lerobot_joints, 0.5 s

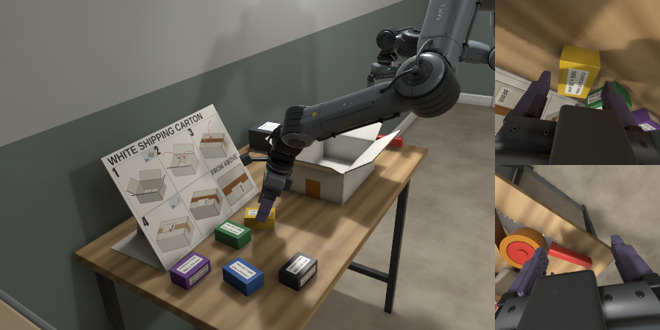R joints -17 7 -10 119 15 -102 42, 324 -223 162, 0 0 -100, -70 -71 0, 94. L joints -11 46 -8 83 -36 -41 -97, 390 508 52, 29 17 -94, -48 88 0, 76. Torso joints 601. Camera -152 1310 659, 53 -72 -44, -82 -57 -5
{"right_j1.pos": -17.1, "right_j2.pos": 6.5, "right_j3.pos": -10.5, "right_j4.pos": 119.0, "right_j5.pos": 15.1, "right_j6.pos": -101.5, "right_j7.pos": 41.9, "right_grip.pos": 100, "left_j1.pos": -10.9, "left_j2.pos": 45.9, "left_j3.pos": -7.7, "left_j4.pos": 83.5, "left_j5.pos": -36.1, "left_j6.pos": -41.3, "left_j7.pos": -96.7, "left_grip.pos": 81, "t1.pos": 601.0}

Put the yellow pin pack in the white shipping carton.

{"right_j1.pos": -17.2, "right_j2.pos": 6.5, "right_j3.pos": -10.4, "right_j4.pos": 118.9, "right_j5.pos": 15.1, "right_j6.pos": -101.4, "right_j7.pos": 41.8, "right_grip.pos": 100, "left_j1.pos": -6.7, "left_j2.pos": 43.7, "left_j3.pos": -11.5, "left_j4.pos": 76.1, "left_j5.pos": -31.8, "left_j6.pos": -38.7, "left_j7.pos": -101.6, "left_grip.pos": 44, "t1.pos": 601.4}
